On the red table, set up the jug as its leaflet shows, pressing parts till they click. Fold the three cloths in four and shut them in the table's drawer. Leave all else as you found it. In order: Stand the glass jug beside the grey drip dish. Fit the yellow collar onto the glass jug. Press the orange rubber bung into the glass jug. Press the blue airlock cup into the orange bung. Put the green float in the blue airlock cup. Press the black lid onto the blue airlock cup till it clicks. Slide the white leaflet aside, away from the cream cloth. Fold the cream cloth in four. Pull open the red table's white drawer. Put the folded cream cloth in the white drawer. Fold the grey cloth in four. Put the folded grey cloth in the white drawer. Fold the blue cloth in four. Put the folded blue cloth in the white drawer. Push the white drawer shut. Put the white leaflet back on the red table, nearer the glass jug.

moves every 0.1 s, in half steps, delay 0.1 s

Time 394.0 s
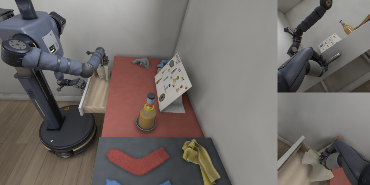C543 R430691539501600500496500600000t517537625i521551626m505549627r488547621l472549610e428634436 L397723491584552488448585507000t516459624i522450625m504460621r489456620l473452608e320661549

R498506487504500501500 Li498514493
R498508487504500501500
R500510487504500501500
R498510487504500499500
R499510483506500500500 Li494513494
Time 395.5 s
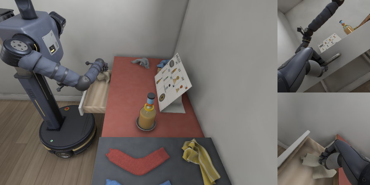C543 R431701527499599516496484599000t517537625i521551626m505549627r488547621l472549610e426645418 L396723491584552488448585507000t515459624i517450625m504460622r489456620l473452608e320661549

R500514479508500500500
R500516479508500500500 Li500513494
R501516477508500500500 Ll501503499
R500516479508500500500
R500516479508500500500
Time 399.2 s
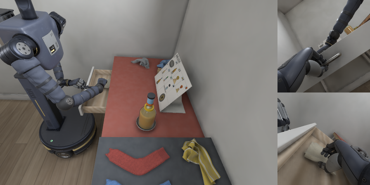C543 R431723504498588547496453588026t515527624i521568626m504567625r487566622l472569610e404664394 L397723491584552488448585507000t516459624i523450625m504460622r489456620l473452608e320661549

hold
hold
Rm500499500
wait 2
R500498492500502500500
R501496484 Lt504469484
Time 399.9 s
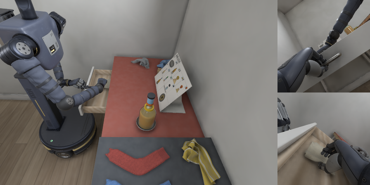C543 R431723504498589547496453588026t515526624i521567626m504567625r487568621l472570610e405664394 L397723491584552488448585507000t516459624i523450625m504460622r489456620l473452608e320661549

R500494479
R500492479502500501500
R501492477 Ll503503498
R499490477
R499486475
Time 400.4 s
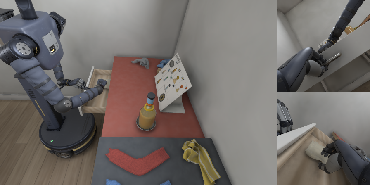C543 R432721499498588547497453588026t515526624i521567626m504567625r487568621l472570610e404663389 L397723491584552488448585507000t517459624i523450625m504460622r489456620l474452608e320661549

R499484475e506486473
R501480477
R501476477
R501474477
R500472479
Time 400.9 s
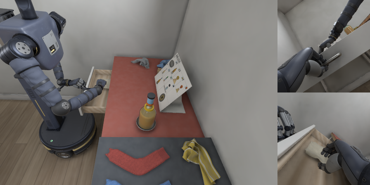C543 R432716492498588547497453588026t515526624i521567626m504567625r487568621l472570610e405660381 L397723491584552488448585507000t517459624i523450625m504460622r489456620l474452608e320661549

R500468481 Ll502503499
R499466483
R499466483
R499466483
R498464485 Lt504469484
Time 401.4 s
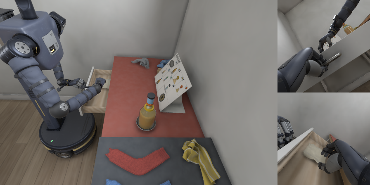C543 R432708487498588547497453588026t515526624i521567626m504567625r487568621l472570610e406655374 L396723491584552488448585507000t517459624i523450625m504460622r489456620l473452608e320661549

R500464485e513476479 Ll503503498
R500466487e515474479
R500466487
R499468489
R499468489
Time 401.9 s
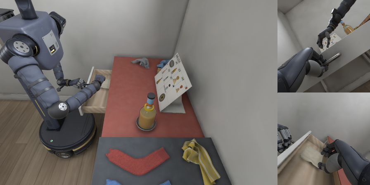C543 R432698484498588547497453588026t515526624i521567626m504567625r487568621l472570610e410649368 L397723491584552488448585507000t517459624i523450625m504460622r489456620l474452608e320661549

R499470489
R499472489
R499472491 Lt505469484l502502499
R498474493
R500476494
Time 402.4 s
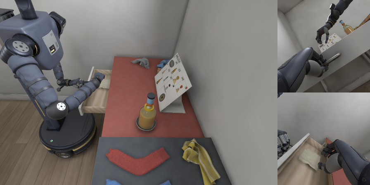C543 R432691481498588547497453588026t515526624i521567626m504567625r487568621l472570610e411645365 L396723491584552488448585507000t517459624i523450625m504460622r489456620l474452608e320661549

R500478494
R500480494
R498484493
R499490496
hold
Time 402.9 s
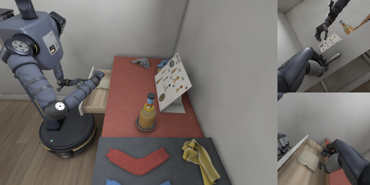C543 R432686480498588547497453588026t515526624i521567626m504567625r487568621l472570610e412642362 L396723491584552488448585507000t517459624i523450625m504460621r489456620l474452608e320661549

hold
hold
R500496492500502500500 Lt502483493i498507497l501501499
R504494487 Lt499500500i500501500m500501500l500501500
R505492483500504500500 Lt500501500i500499500m500498500r500498500l500499500
R506492481500506500500 Lt500501500i501497500m499496500r500497500l500498500
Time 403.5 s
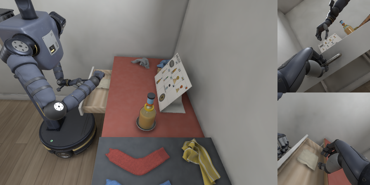C543 R433685478499588547498453588026t515526624i521567626m504567625r487568621l472570610e411641361 L396722491585552488448585507000t516463624i523450625m504460622r489456620l473452608e320661549

R507492477501506498500 Lt501501499i501494500m499495500r500495500l500497500
R509490478500504500500 Lt500505499i500490500m499492500r499491501l499489501
R509490478500506500500 Lt499515499i500484500m498480503r499481502l499484501
R510490476502506501500 L498500501t499516499i499487500m499479503r499485501l499486501
R510490474502506501500 L493496502t499507500i498492500m500486502l500491500
